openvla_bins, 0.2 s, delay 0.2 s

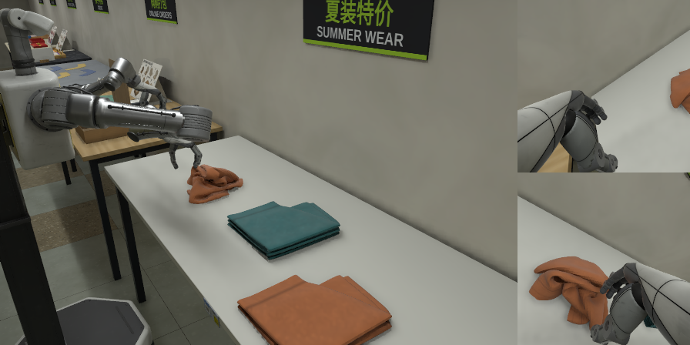R -286 -32 1720, 4 92 40, 98 -11 15, 57, tips 13 14 134, 24 87 135, 6 87 135, -11 88 131. L -470 -272 1975, 4 92 40, -81 27 -52, 65, tips 12 -10 134, 25 -91 135, 6 -92 135, -11 -92 131. Base. Camera 1587, -4 -92 -40

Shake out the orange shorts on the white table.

124 140 139 129 131 130 107 128 131 128 128 127 128 128 127 128 128 127 128 128 128 128 128 128 128 158 128 128 128 128 128 128 128 128 128 128 128 128 128 128 128
